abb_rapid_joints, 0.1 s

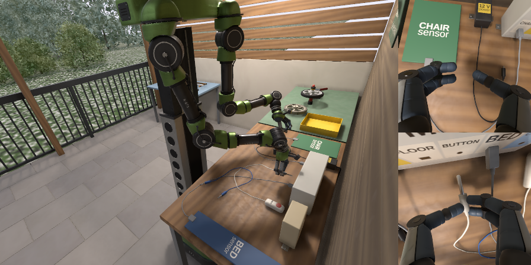R joints -39 10 78 18 -60 126, 466 93 855, 15 -17 -97, -10 -98 15, 4, tips 0 -10 126, 12 11 131, -12 12 131. L joints 57 -9 103 51 -110 30, 390 417 927, 59 -1 -81, -2 -100 0, 26, tips 0 22 129, 12 -21 131, -12 -21 130. Torso joints 754. Base. Camera 634 -726 1574, -57 65 -50, 78 61 -9
T_ROB_R: MoveAbsJ [-39.3,10.1,77.8,18.5,-60.5,125.7], vmax, fine, tool0;
T_ROB_R: g_MoveTo 4.2;
T_ROB_R: Set_thumb [0.0,-9.5,126.2];
T_ROB_R: Set_index [11.5,11.2,131.0];
T_ROB_R: Set_middle [-11.5,12.4,130.8];
T_ROB_L: MoveAbsJ [56.6,-9.0,103.1,50.7,-110.1,30.1], vmax, fine, tool0;
T_ROB_L: g_MoveTo 25.9;
T_ROB_L: Set_thumb [0.0,21.9,129.5];
T_ROB_L: Set_index [11.5,-21.1,130.5];
T_ROB_L: Set_middle [-11.5,-21.1,130.3];
Set_torso [754.5];
Set_base [0.0,0.0,0.0];

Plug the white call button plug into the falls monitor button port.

T_ROB_R: MoveAbsJ [-37.9,12.6,73.0,17.7,-60.0,124.2], vmax, fine, tool0;
T_ROB_R: g_MoveTo 0.0;
T_ROB_R: Set_thumb [0.0,7.5,114.2];
T_ROB_R: Set_index [11.5,-5.8,120.0];
T_ROB_R: Set_middle [-11.5,-5.6,119.9];
T_ROB_L: MoveAbsJ [56.6,-9.1,103.2,50.7,-110.2,30.0], vmax, fine, tool0;
T_ROB_L: g_MoveTo 26.3;
T_ROB_L: Set_thumb [0.0,21.6,129.3];
T_ROB_L: Set_index [11.5,-21.6,130.4];
T_ROB_L: Set_middle [-11.5,-21.6,130.1];
Set_base [0.1,0.0,0.0];
